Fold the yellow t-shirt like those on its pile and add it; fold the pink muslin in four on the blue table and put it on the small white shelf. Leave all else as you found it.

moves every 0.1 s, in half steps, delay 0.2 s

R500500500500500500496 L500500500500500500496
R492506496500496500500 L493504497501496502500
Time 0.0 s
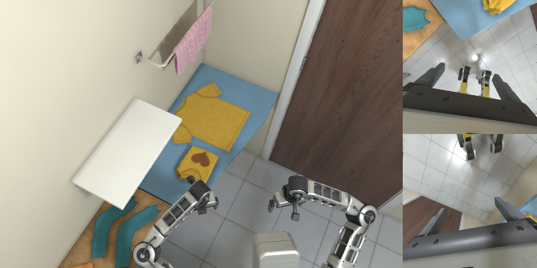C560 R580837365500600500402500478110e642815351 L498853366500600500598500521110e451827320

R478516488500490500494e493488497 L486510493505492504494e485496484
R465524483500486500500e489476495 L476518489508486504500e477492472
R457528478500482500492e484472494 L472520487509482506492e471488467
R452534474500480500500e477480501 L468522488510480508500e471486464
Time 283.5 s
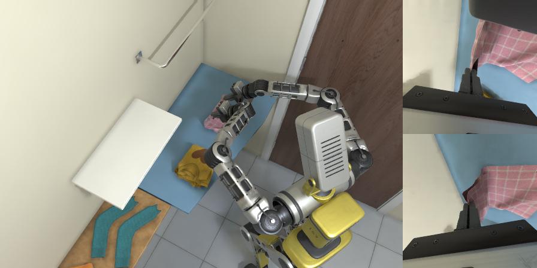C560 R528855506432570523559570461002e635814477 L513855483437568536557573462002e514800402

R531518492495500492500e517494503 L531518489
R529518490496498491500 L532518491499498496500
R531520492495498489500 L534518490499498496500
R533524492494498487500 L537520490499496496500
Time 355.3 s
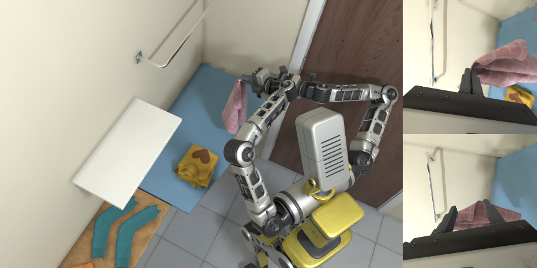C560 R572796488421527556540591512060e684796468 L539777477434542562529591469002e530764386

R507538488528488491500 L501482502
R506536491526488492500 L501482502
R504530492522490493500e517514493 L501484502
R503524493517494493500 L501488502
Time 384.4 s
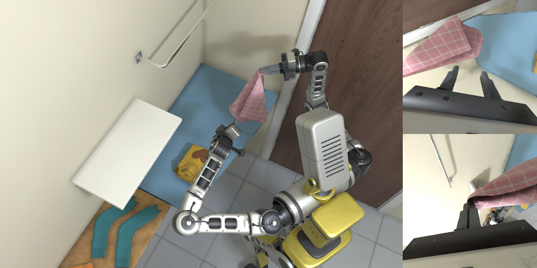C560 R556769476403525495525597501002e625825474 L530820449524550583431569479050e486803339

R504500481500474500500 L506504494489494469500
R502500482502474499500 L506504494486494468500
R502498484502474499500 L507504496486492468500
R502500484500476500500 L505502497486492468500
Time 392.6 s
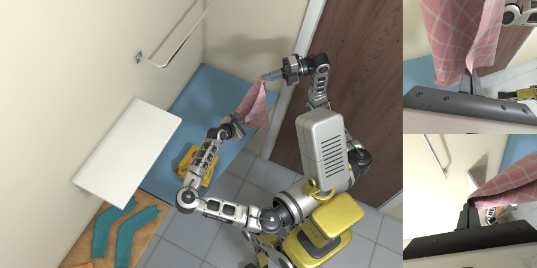C560 R557769469404525489526596493002e627826474 L549834461564549559556523420002e486810362

R502502503491526501500 L475488521514494517500e503484501
R501504504491526501500 L474488522514496517500e504482502
R502506506491526501500 L470486524513496520500e504482502
R502506503489526502500 L467486526514496522500e505482504
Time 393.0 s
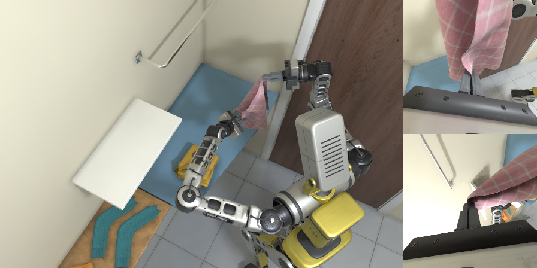C560 R558770470403524507523596482002e629826475 L544832465556550566555537425002e487807362

R504510502491524504500 L463482531515496526500e507482510
R504514502491522504500 L458480535514498529500e508482512
R505518504488522503500 L455476537515498531500
R504518502488522503500 L450476537514498532500
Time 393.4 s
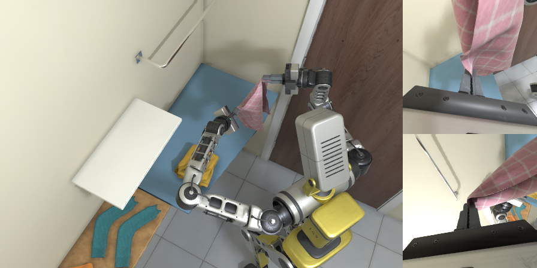C560 R558772470405523523516595472002e629826475 L537828471546552572549554431002e488803363

R504520502489522505500 L450472540513500534500
R504522502487522506500 L453472541511500536500
R504522502487522506500 L454472540510500534500
R503522501489520505500 L458472537510500534500e514478522
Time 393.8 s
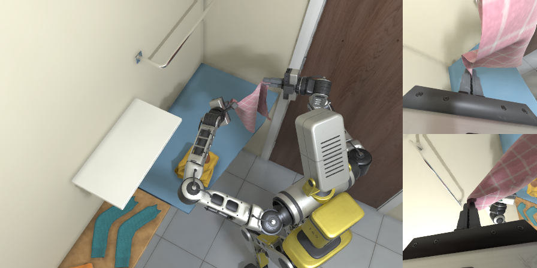C560 R559776471410523536508592462002e629828475 L527823480533554578533570437002e490800367

R503522501489520505500 L462472537509500532500e517476522
R504522502490520507500 L468472535508500531500e518478524
R504524502490520507500 L470472534507500529500
R504524502488518508500 L471470533505500530500
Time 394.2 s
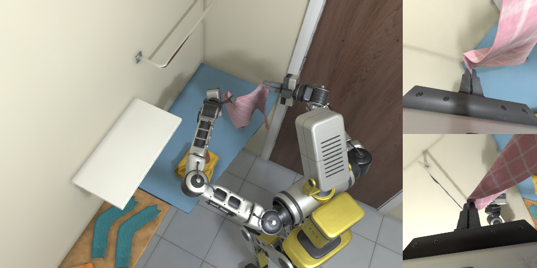C560 R560781471415523548497589454002e628830474 L518817488520555581515580442002e493796372

R503526501488518508500 L474470534504500528500
R503526501490518507500 L477470534504500528500
R501526502490516507500 L479472533503500527500
R502524503490516507500 L483472533502500525500
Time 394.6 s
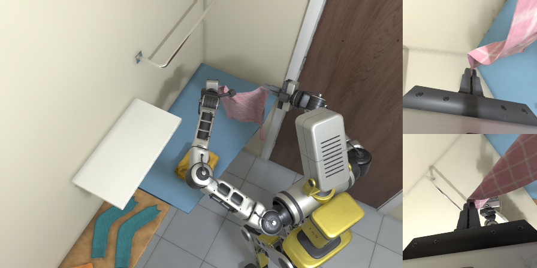C560 R561786471421522558486584448002e627833473 L512811495509555583497584445002e497792378

R502526503492516505500e489520490 L485472532500500526500
R503526501492514505500e489522490 L485472532499500524500
R502524499493512507500e496518493 L485474529500500522500
R502522503493512507500 L489476527500502522500
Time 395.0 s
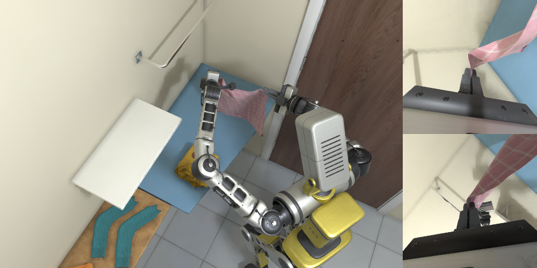C560 R561791472427523565476580445002e625837472 L508805502498555584481582446002e502789385

R501520502493512507500 L490476525499502520500
R503520501494510506500 L491478523499500517500
R502514499495506503500 L494486513
L498494504501500504500
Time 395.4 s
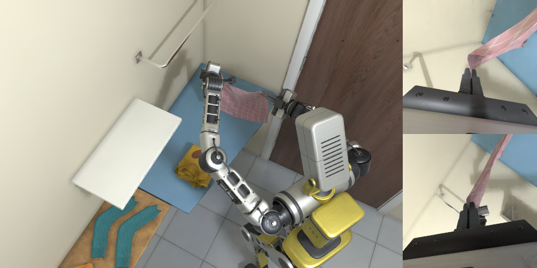C560 R561796472432523570467575443002e624840470 L506800508491555583469578445002e509788391

hold
hold
hold
hold
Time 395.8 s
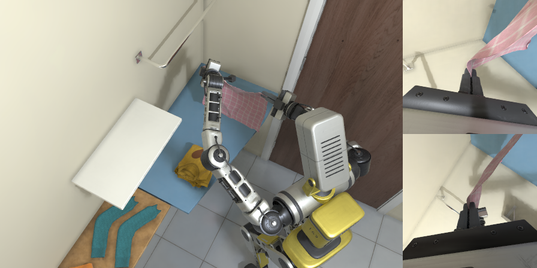C560 R562797472433523571465574443002e624841470 L505798509489554583466577445002e511787393

hold
hold
hold
hold
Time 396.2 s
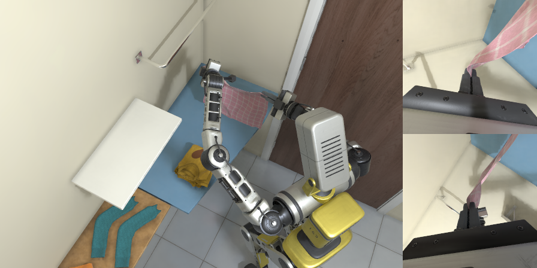C560 R562797472433523571465574443002e624841470 L505798509489554583466577445002e511787393

hold
hold
hold
hold
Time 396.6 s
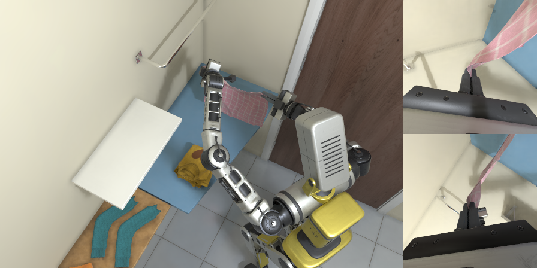C560 R562797472433523571465574443002e624841470 L505798509489554583466577445002e511787393

hold
hold
hold
hold
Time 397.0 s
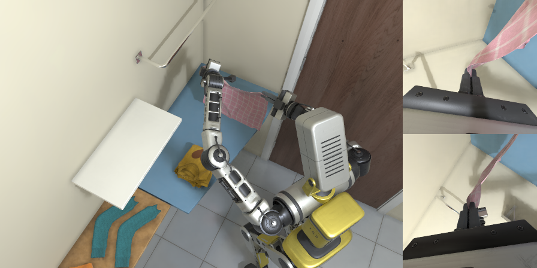C560 R562797472433523571465574443002e624841470 L505798509489554583466577445002e511787393

hold
hold
hold
hold
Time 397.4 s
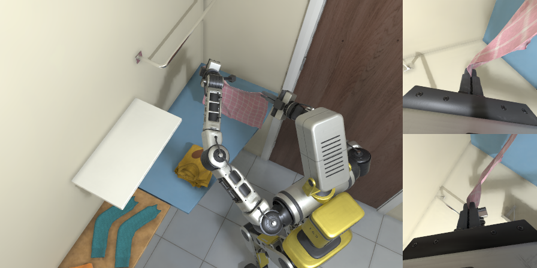C560 R562797472433523571465574443002e624841470 L505798509489554583466577445002e511787393

hold
hold
hold
hold
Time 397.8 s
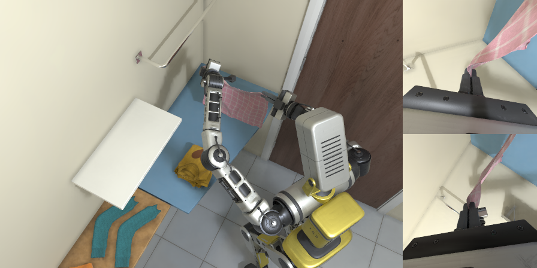C560 R562797472433523571465574443002e624841470 L505798509489554583466577445002e511787393

hold
hold
hold
hold
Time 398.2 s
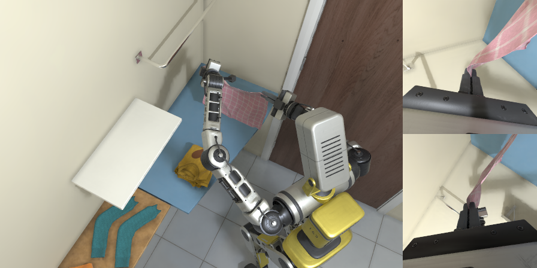C560 R562797472433523571465574443002e624841470 L505798509489554583466577445002e511787393

R498500501 L497500499
R497500499 L496500498 B500500498
R496500498 L494500494500498500500 B501500495
R495500496500498500500 L496500493 B501500491
R494500494 L492500491500498500500 B501500489
